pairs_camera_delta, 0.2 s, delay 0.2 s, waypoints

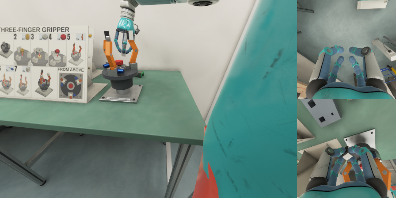R -123 -238 494, -23 89 39, 28 44 -85, 14, tips 0 -12 123, 14 0 123, 0 15 123, -13 0 123. L -535 98 -154, -2 86 51, 99 -4 11, 23, tips 0 18 123, 18 0 123, 0 -18 123, -18 0 123. Base. Head -53 33. Camera 238, 0 -84 -55

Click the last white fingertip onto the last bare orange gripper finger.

R: position x=+2 y=-63 z=-78 rotation rx=-10.6 ry=+4.9 rz=+9.2 grip=-14 thumb thumb_x=+0 thumb_y=+17 thumb_z=-10 index index_x=-23 index_y=+0 index_z=-15 middle middle_x=+0 middle_y=-24 middle_z=-15 ring ring_x=+23 ring_y=+0 ring_z=-15 | L: position x=+0 y=-1 z=+0 rotation rx=-0.1 ry=+0.1 rz=+0.0 grip=+1 thumb thumb_x=+0 thumb_y=+1 thumb_z=+0 index index_x=+1 index_y=+0 index_z=+0 middle middle_x=+0 middle_y=-1 middle_z=+0 ring ring_x=-1 ring_y=+0 ring_z=+0 | base forward=-1 left=+0 turn_left=-0.1 | head pan=+0.8 tilt=+0.0
